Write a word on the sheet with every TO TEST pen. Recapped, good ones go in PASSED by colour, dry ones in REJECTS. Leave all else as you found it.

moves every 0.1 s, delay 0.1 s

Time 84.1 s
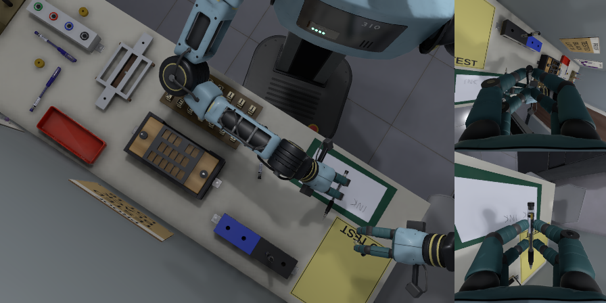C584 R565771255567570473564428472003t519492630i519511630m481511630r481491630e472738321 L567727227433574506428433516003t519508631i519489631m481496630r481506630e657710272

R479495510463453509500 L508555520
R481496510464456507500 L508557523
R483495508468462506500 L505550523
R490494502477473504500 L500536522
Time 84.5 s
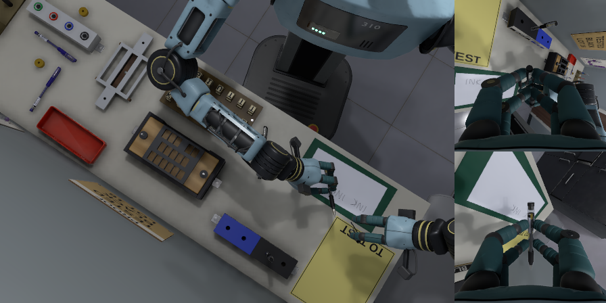C584 R558769259571567481569437537003t519492630i519511630m481511630r481491630e466735323 L570744232433574506428433516003t519508631i519489631m481496630r481506630e663713278

R496492496487484502500 L497524520
R500494495 L496513514
R500496497498497500500 L498505508
hold
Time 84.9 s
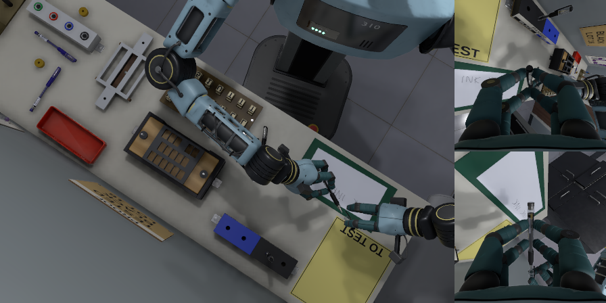C584 R557767258573567485561447558003t519492630i519511630m481511630r481491630e465733323 L569752238433574506428433516003t519508631i519489631m481496630r481506630e667715282

hold
L499499502
R500500501
Rt499523487i500462471m500462471r500536473 L498501504t500475485i499540469m500535471r500465472
Rt499524485i500461469m500461469r500537471 L497503508t500474484i499541467m500536469r500464470
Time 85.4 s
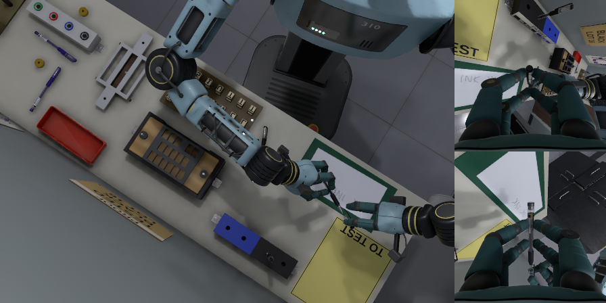C584 R557767257573567485561447559003t519492630i519511630m481511630r481491630e465733323 L569752238433574506428433516003t519508630i519489631m481496630r481506630e667715282

L495506512i499541467
L494508515i499541467
L494509516
L494509515
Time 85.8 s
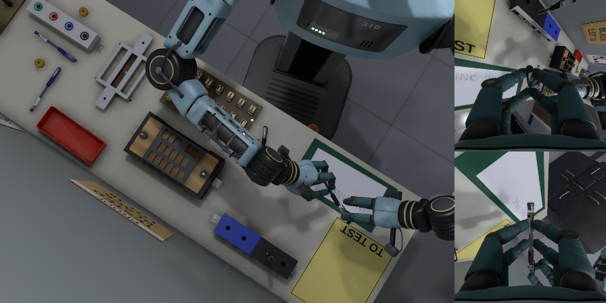C584 R557767257573567485561447559003t518492630i519510630m481510630r481492630e465733323 L568754242433574506428433516003t519508630i519489630m481496630r481506630e667715283

L495507513
L495506512
L496506511
L496506511
